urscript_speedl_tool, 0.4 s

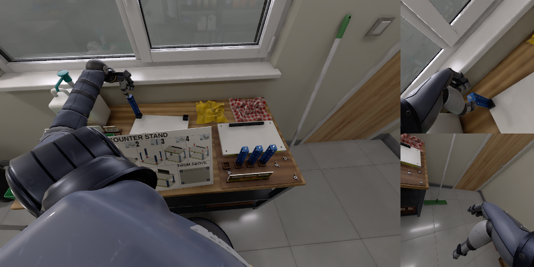R 567 423 -127, 0 100 0, 60 0 80, 96, tips 15 -12 123, 21 106 124, 4 106 125, -13 107 122, -28 104 102. L -378 515 654, -2 100 4, -9 4 -100, 37, tips 15 -21 124, 21 -72 125, 4 -73 125, -12 -73 122, -28 -74 109. Base. Head 37 54. Camera 740, 0 81 59, 100 0 0

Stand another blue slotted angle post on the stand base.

speedl(in_tool([0.000, 0.000, 0.000, 0.00, 0.00, 0.00]), a=5) # right
rq_move(0) # right
set_thumb([0.000, 0.000, 0.000]) # right
set_index([0.000, 0.000, 0.000]) # right
set_middle([0.000, 0.000, 0.000]) # right
set_ring([0.000, 0.000, 0.000]) # right
set_little([0.000, 0.000, 0.000]) # right
speedl(in_tool([0.193, 0.025, -0.105, 0.00, 0.03, 0.40]), a=5) # left
rq_move(150) # left
set_thumb([0.000, 0.003, 0.000]) # left
set_index([0.000, -0.002, 0.000]) # left
set_middle([0.000, -0.003, 0.000]) # left
set_ring([0.000, -0.002, 0.000]) # left
set_little([0.000, -0.004, 0.000]) # left
set_base([0.000, 0.000, 0.000])
set_head([0.00, 0.00])
